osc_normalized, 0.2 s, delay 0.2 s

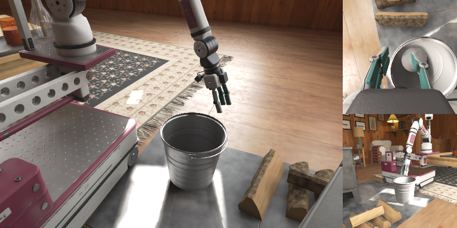R 466 -622 367, 2 -35 -94, -99 15 -7, 52. Camera -390 -778 886, 76 34 -55, 41 -91 0

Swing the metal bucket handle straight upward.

[0.165, 0.076, -0.056, 0.015, 0.204, -0.045, 0.13]
